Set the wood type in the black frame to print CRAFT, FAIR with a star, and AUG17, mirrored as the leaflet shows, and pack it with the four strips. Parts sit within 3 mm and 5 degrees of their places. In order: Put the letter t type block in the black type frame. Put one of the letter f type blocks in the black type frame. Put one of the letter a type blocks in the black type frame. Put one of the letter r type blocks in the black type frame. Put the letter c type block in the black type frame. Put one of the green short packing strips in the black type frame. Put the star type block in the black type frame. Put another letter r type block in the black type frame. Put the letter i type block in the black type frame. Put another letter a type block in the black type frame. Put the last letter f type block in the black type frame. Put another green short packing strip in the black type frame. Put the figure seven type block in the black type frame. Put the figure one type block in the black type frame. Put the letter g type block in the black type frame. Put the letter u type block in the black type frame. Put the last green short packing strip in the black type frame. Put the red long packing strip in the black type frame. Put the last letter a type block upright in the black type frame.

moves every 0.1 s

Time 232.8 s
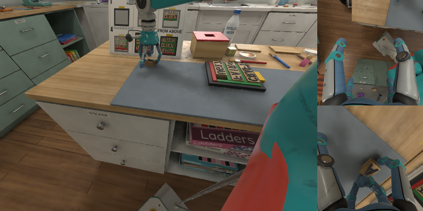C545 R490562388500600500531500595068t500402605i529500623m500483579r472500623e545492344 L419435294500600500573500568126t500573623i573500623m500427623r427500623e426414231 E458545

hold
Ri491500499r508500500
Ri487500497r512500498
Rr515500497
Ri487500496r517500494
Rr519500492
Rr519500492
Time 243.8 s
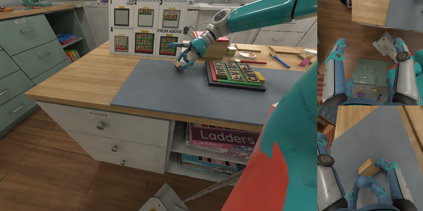C545 R525561376430568479565573520068t500402605i522500624m500483579r473500626e599498331 L419435294500600500573500568126t500573623i573500623m500427623r427500623e426414231 E458545

Ri511500500r496500500
Ri510500499r495500500
Ri510500499r496500500
Ri503500499r499500499
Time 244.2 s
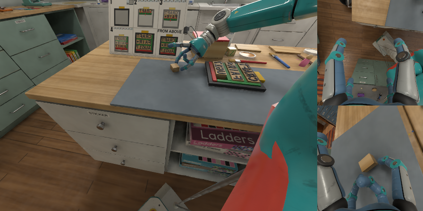C545 R525561376430568479565573520068t500402605i533500624m500483579r469500626e599498331 L419435294500600500573500568126t500573623i573500623m500427623r427500623e426414231 E458545

Ri500500499r500500498
Ri498500500r500500498
Ri498500500
Rr499500499
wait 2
R500497499
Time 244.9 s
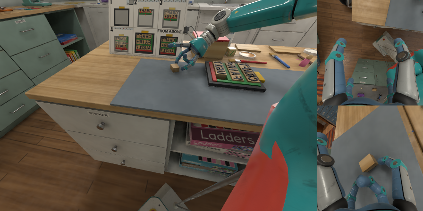C545 R525561376430568479565573520068t500402605i532500623m500483579r469500623e599498331 L419435294500600500573500568126t500573623i573500623m500427623r427500623e426414231 E458545

R500494499
R501488499500500499500
R501484500501500497500
R500484500502500494500
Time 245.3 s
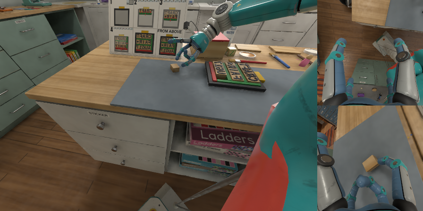C545 R525556376432571480568571521068t500402605i532500623m500483579r468500623e601495331 L419435294500600500573500568126t500573623i573500623m500427623r427500623e426414231 E458545

R499487499503500490500
R499491498503500487500
R499493499504500486500
R500495499504500486500
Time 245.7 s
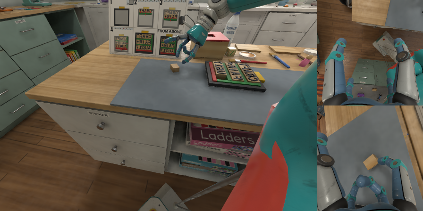C545 R525553376447583484580555524068t500402605i532500623m500483579r468500623e601487334 L419435294500600500573500568126t500573623i573500623m500427623r427500623e426414231 E458545

R500495499504500485500
R499494499504499485500
R499494499505499485500
R499495499505500485500
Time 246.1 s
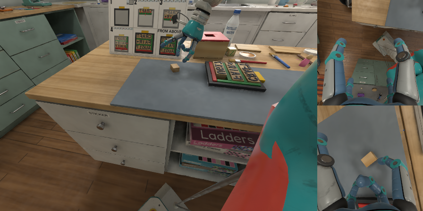C545 R525552375468594490590534528068t500402605i532500623m500483579r468500623e597481337 L419435294500600500573500568126t500573623i573500623m500427623r427500623e426414231 E458545

R499494499504500485500
R499494499504500485500
R499495499505500486500
R499495499505500487500
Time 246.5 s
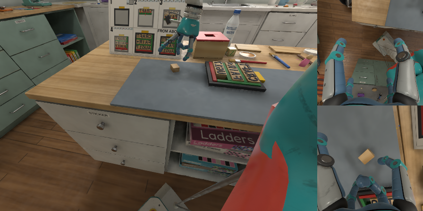C545 R525550376489599497595511529068t500402605i532500623m500483579r468500623e591479341 L419435294500600500573500568126t500573623i573500623m500427623r427500623e426414231 E458545

R500495499504500488500
R500497499502500492500
R500498499501500496500
hold
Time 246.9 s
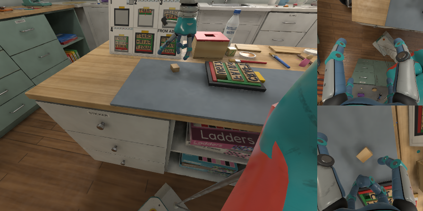C545 R525549376500600501596500529068t500402605i532500623m500483579r468500623e587479342 L419435294500600500573500568126t500573623i573500623m500427623r427500623e426414231 E458545

hold
hold
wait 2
R499498499500500498500
R496499498501500496500
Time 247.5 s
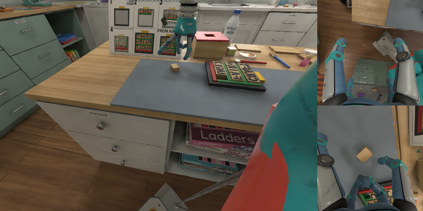C545 R525549375501600500596499529068t500402605i532500623m500483579r468500623e587479343 L419435294500600500573500568126t500573623i573500623m500427623r427500623e426414231 E458545

R491501497502501493500
R487503496503502490500
R485508496504502489500
R487513496504502489500
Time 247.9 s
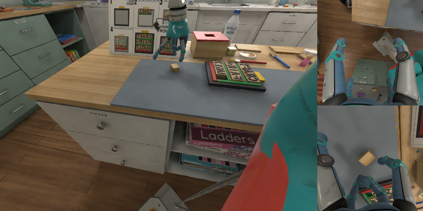C545 R520551374514599504595485526068t500402605i532500623m500483579r468500623e577483345 L419435294500600500573500568126t500573623i573500623m500427623r427500623e426414231 E458545

R492515497503501493500
R496516498501501497500
R499516498
R500513499
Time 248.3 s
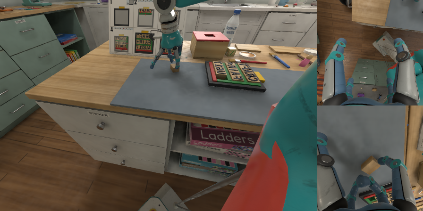C545 R517559373521597506594478524068t500402605i532500623m500483579r468500623e571488345 L419435294500600500573500568126t500573623i573500623m500427623r427500623e426414231 E458545

R500508500
R500503499
R501500499
hold
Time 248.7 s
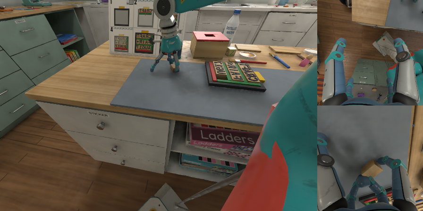C545 R517562373521598506594478524068t500402605i532500623m500483579r468500623e571489345 L419435294500600500573500568126t500573623i573500623m500427623r427500623e426414231 E458545

hold
hold
hold
Ri492500500r508500500
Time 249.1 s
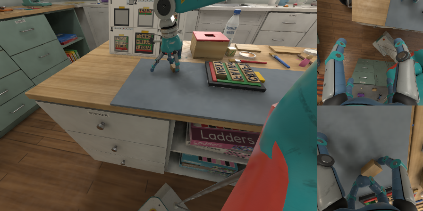C545 R517562374521598506594478524068t500402605i531500623m500483579r469500623e571489345 L419435294500600500573500568126t500573623i573500623m500427623r427500623e426414231 E458545

Ri488500500r512500500
hold
hold
Ri489500498r511500498
Ri487500497r512500497
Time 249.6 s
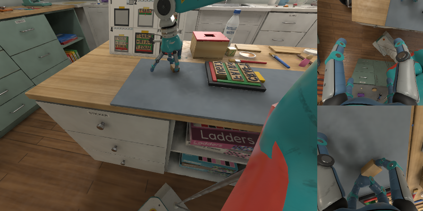C545 R517561374521598506594478524068t500402605i525500625m500483579r475500625e571489345 L419435294500600500573500568126t500573623i573500623m500427623r427500623e426414231 E458545

hold
hold
Rr512500496
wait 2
R501498499
R501495499
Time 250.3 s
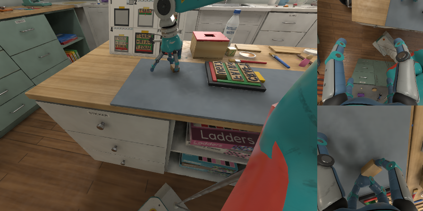C545 R517561373521598506594478524068t500402605i525500625m500483579r475500625e571489345 L419435295500600500573500568126t500573623i573500623m500427623r427500623e426414231 E458545

R500491500
R500487500500500501500
R500489499499502505500
R500493499498504509500
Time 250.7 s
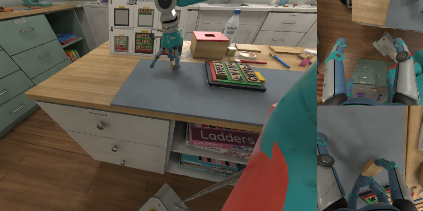C545 R517557373518598505595481523068t500402605i525500626m500483579r475500625e573487345 L419435294500600500573500568126t500573623i573500623m500427623r427500623e426414231 E458545

R501497499498505512500
R501498498497506514500
R501498498497506515500
R500498499498506516500
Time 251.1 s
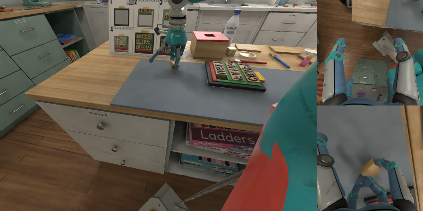C545 R517557373498600500599502516068t500402605i524500626m500483579r475500625e581486343 L419435294500600500573500568126t500573623i573500623m500427623r427500623e426414231 E458545

R500498499498506516500
R500497498498506516500
R501498498499507515500
R501498498499507515500
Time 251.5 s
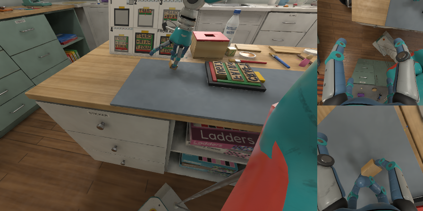C545 R516557372475597499597525506068t500402605i524500626m500483579r475500625e591485340 L419435294500600500573500568126t500573623i573500623m500427623r427500623e426414231 E458545

R500498498499506516500
R501498498500506516500
R501499498500506516500
R500499498501506516500
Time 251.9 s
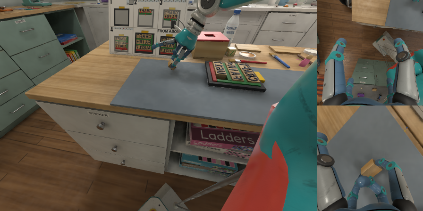C545 R516556372452588502588548497068t500402605i524500626m500483579r475500625e600486335 L419435294500600500573500568126t500573623i573500623m500427623r427500623e426414231 E458545

R500498498501506515500
R500498498501506515500
R500499498502507516500
R500499498502507516500
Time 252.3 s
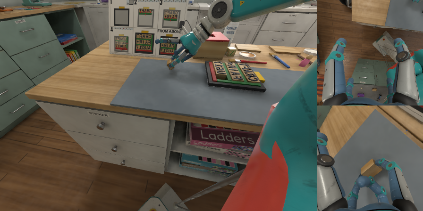C545 R515556371433574509573567490068t500402605i524500626m500483579r475500625e606488330 L419435294500600500573500568126t500573623i573500623m500427623r427500623e426414231 E458545

R500499498503506515500
R500499498503506515500
R500499498503506515500
R501500498503505513500
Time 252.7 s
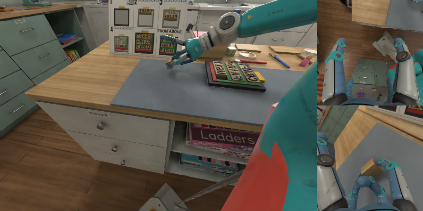C545 R514555371420556519555583487068t500402605i524500626m500483579r475500625e611497322 L419435294500600500573500568126t500573623i573500623m500427623r427500623e426414231 E458545

R501503499502504509500
R500506499502502505500
R499509499501501502500
R500510499
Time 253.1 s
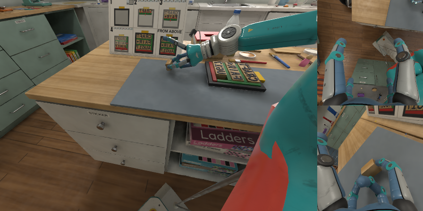C545 R514558371416548523547588487068t500402605i524500626m500483579r475500625e612506316 L419435294500600500573500568126t500573623i573500623m500427623r427500623e426414231 E458545

R500507499
R500503499
R500501500
hold
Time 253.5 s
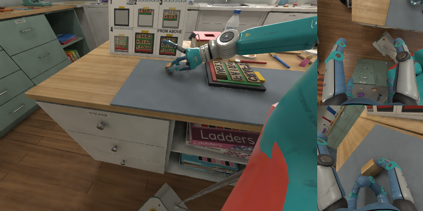C545 R514561370416548523547587487068t500402605i524500626m500483579r475500625e611509315 L419435294500600500573500568126t500573623i573500623m500427623r427500623e426414231 E458545

hold
hold
Ri509500500r491500500
Ri513500500r487500500
hold
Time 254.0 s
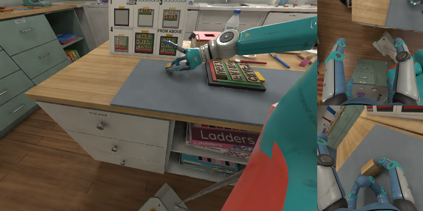C545 R514561371416548523547587487068t500402605i529500625m500483579r470500625e611509315 L419435294500600500573500568126t500573623i573500623m500427623r427500623e426414231 E458545

Ri506500499r494500499
Ri499500499r502500499
Ri496500498r504500498
Rr504500499
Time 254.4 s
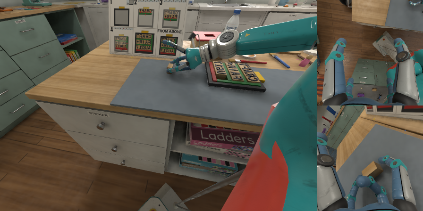C545 R514561371416548523547587487068t500402605i532500624m500483579r467500624e611509315 L419435294500600500573500568126t500573623i573500623m500427623r427500623e426414231 E458545

hold
hold
R500497499
R500494499
R501489499500500499500
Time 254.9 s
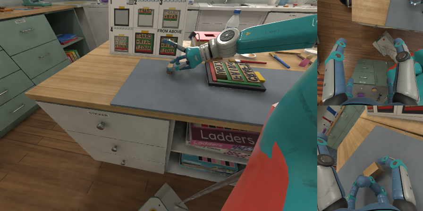C545 R514559370416549523547587487068t500402605i532500623m500483579r468500624e611508315 L419435294500600500573500568126t500573623i573500623m500427623r427500623e426414231 E458545

R500486499499500497500
R498487499498499493500
R498491499497499489500
R499494500496500487500
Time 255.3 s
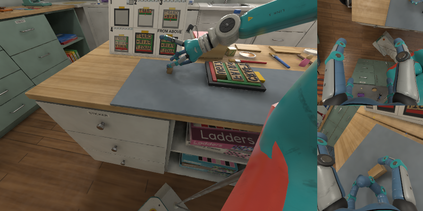C545 R514555370422560521558580485068t500402605i532500623m500483579r468500624e611493324 L419435295500600500573500568126t500573623i573500623m500427623r427500623e426414231 E458545

R500496500496500486500
R500496500496500485500
R500496500495500485500
R499497500495500485500
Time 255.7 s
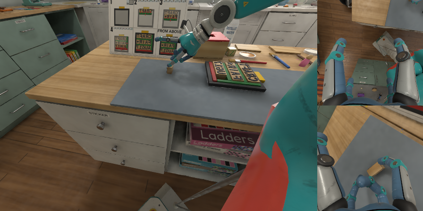C545 R514555371438576517574565480068t500402605i532500623m500483579r468500624e605480333 L419435294500600500573500568126t500573623i573500623m500427623r427500623e426414231 E458545

R499497500496500485500
R499497500496500485500
R499497499496499485500
R498497499496499485500
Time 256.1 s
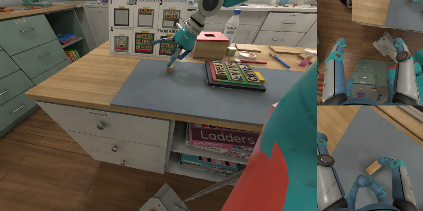C545 R514554371457589512587545478068t500402605i532500623m500483579r468500624e599480336 L419435294500600500573500568126t500573623i573500623m500427623r427500623e426414231 E458545

R498497500496500485500
R498497500496500486500
R499497500496499486500
R499497500496499485500
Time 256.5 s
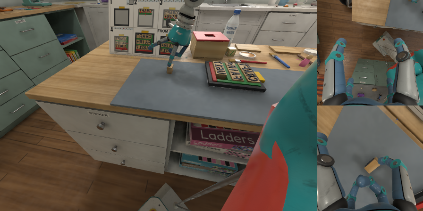C545 R514554371478597506594523476068t500402605i532500623m500483579r468500624e591481341 L419435294500600500573500568126t500573623i573500623m500427623r427500623e426414231 E458545

R498497500496500485500
R498497499496500485500
R499497499496500485500
R499497500496499485500
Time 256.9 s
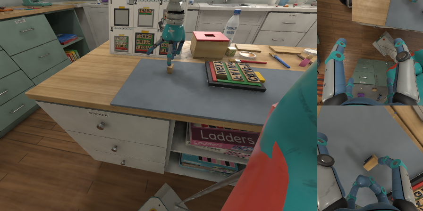C545 R513553371501600499597499475068t500402605i532500623m500483579r468500624e580482344 L419435294500600500573500568126t500573623i573500623m500427623r427500623e426414231 E458545

R499498500496499485500
R498498500497500487500
R499497500498500489500
R500498499498500492500
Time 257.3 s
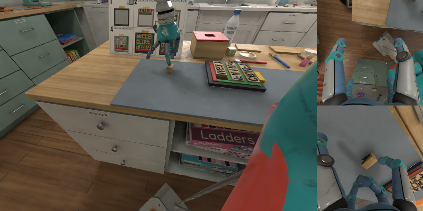C545 R513553371519598495595480476068t500402605i532500623m500483579r468500624e569483346 L419435294500600500573500568126t500573623i573500623m500427623r427500623e426414231 E458545

R500498499499500496500
R500499500500500498500
hold
hold
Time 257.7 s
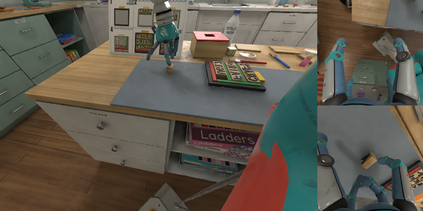C545 R513553371522597494594477476068t500402605i532500623m500483579r468500624e566484347 L419435294500600500573500568126t500573623i573500623m500427623r427500623e426414231 E458545

R501498499
hold
hold
hold
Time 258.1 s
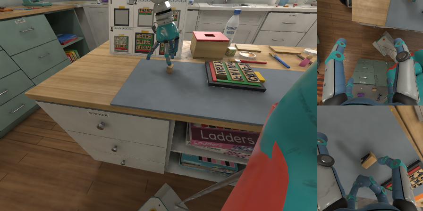C545 R513553371522597494594477476068t500402605i532500623m500483579r468500624e566484347 L419435294500600500573500568126t500573623i573500623m500427623r427500623e426414231 E458545

R500500500
R500501500
R500506500
R500511500501501500500
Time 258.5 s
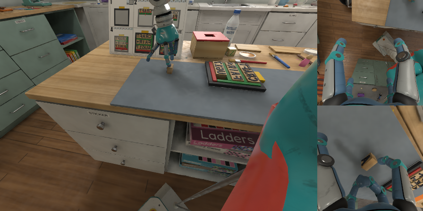C545 R513555371522597494594477476068t500402605i532500623m500483579r468500624e566485347 L419435294500600500573500568126t500573623i573500623m500427623r427500623e426414231 E458545

R500514500
R500514500
R500510500
R501505499
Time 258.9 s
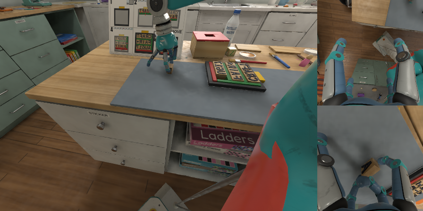C545 R513561371522597495594477475068t500402605i532500623m500483579r468500624e564488346 L419435295500600500573500568126t500573623i573500623m500427623r427500623e426414231 E458545

hold
hold
hold
Ri488500500r512500500
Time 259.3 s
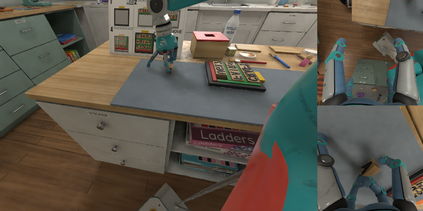C545 R513561371522597495594477475068t500402605i532500623m500483579r469500624e564488346 L419435294500600500573500568126t500573623i573500623m500427623r427500623e426414231 E458545

hold
hold
Ri492500499r508500499
Ri488500497r510500497
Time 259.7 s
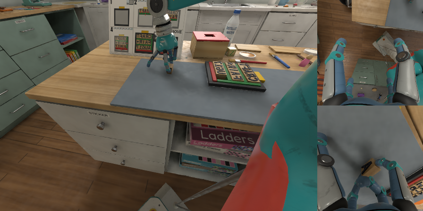C545 R513561371522597495594477475068t500402605i525500625m500483579r475500625e564488346 L419435294500600500573500568126t500573623i573500623m500427623r427500623e426414231 E458545

hold
hold
Ri489500497
hold
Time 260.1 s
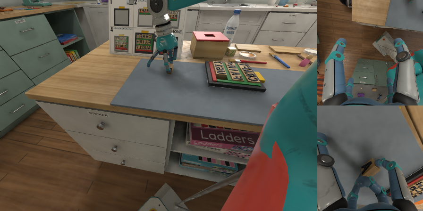C545 R513561371522597495594477475068t500402605i525500625m500483579r475500625e564488346 L419435294500600500573500568126t500573623i573500623m500427623r427500623e426414231 E458545

hold
R501498500
R501496500
R500493499500500501500
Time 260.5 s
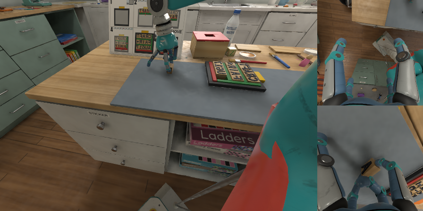C545 R513560371522597495594478475068t500402605i525500625m500483579r475500625e565488346 L419435295500600500573500568126t500573623i573500623m500427623r427500623e426414231 E458545

R500491499501500502500
R502493500502500505500
R503496499502500509500
R503497499503500512500
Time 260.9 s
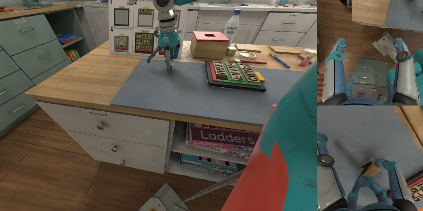C545 R513558371512599498596488475068t500402605i525500625m500483579r475500625e570486346 L419435295500600500573500568126t500573623i573500623m500427623r427500623e426414231 E458545

R503498499503500514500
R503499499503500515500
R503499498504500515500
R503498498504501515500
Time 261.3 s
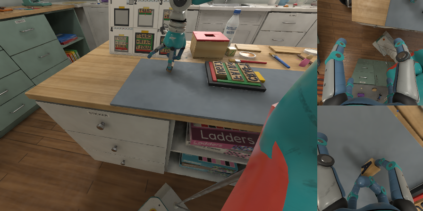C545 R514558371490599503596511475068t500402605i525500625m500483579r475500625e582484343 L419435294500600500573500568126t500573623i573500623m500427623r427500623e426414231 E458545

R503498499504501515500
R503499499504500515500
R503500499504500514500
R503499499504500515500
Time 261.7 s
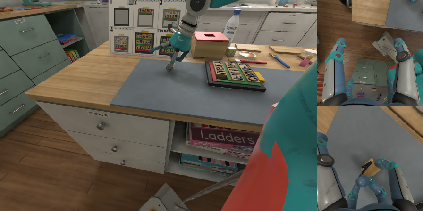C545 R514558371468594509591533476068t500402605i525500625m500483579r475500625e592483339 L419435294500600500573500568126t500573623i573500623m500427623r427500623e426414231 E458545

R503499499504500515500
R503499499504500515500
R502499499503500515500e515495492
R503500499503500514500
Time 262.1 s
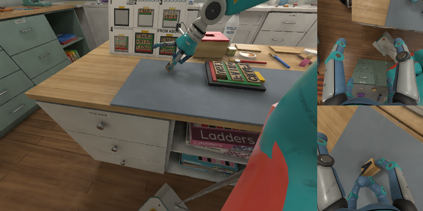C545 R515558371448584514581554478068t500402605i525500625m500483579r475500625e600481335 L419435294500600500573500568126t500573623i573500623m500427623r427500623e426414231 E458545

R503500499504500514500
R503499499504500515500
R502499498504500514500
R502501499503500512500
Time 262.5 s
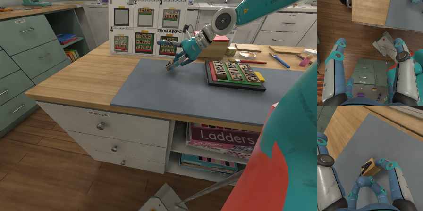C545 R515558370431570518568571482068t500402605i525500625m500483579r475500625e606482332 L419434294500600500573500568126t500573623i573500623m500427623r427500623e426414231 E458545

R501502500502500509500
R501504500502501505500
R501506499
R501505499
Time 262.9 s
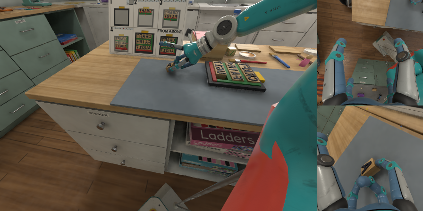C545 R516561370427565520563576483068t500402605i525500625m500483579r475500625e608487329 L419435294500600500573500568126t500573623i573500623m500427623r427500623e426414231 E458545

R501502500
R500500499
R500499499
hold
